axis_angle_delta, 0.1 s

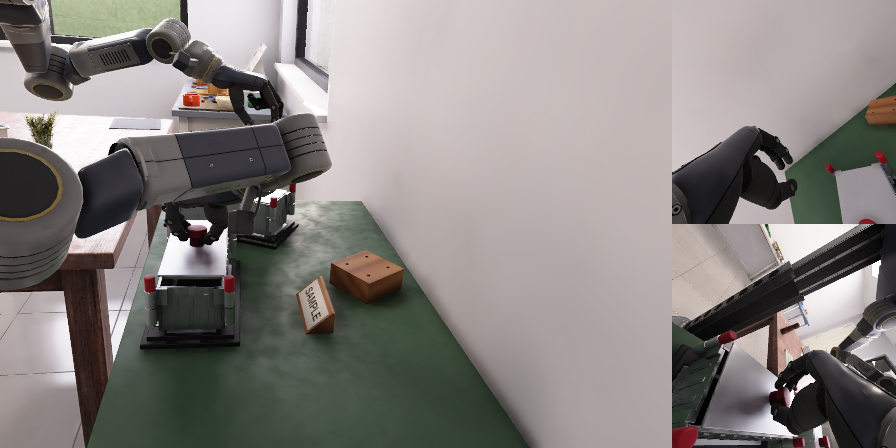R 387 -65 116, -6 48 -87, -92 31 23, 19, tips 15 29 124, 24 62 125, 6 65 125, -10 43 55, -22 42 50. L 508 270 204, 39 -5 -92, -92 11 -39, 20, tips 15 -29 125, 24 -64 126, 7 -64 126, -10 -40 66, -21 -39 60. Base. Camera 421 -765 426, 22 90 -38, 98 -20 8

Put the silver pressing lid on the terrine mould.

right position: -0.1 0.0 0.1; rotation: 0.80 -0.60 -0.02 0.6; gripper: 0.4; thumb: 0.1 1.5 -0.4; index: -0.1 -0.7 -0.2; middle: 0.0 -0.8 -0.3; ring: 0.0 0.0 0.0; little: 0.0 0.0 0.0
left position: 0.0 0.0 0.0; gripper: 2.0; thumb: 0.0 0.0 0.0; index: 0.0 0.0 0.0; middle: 0.0 0.0 0.0; ring: 0.0 0.0 0.0; little: 0.0 0.0 0.0
base: 0.0 0.0 0.0
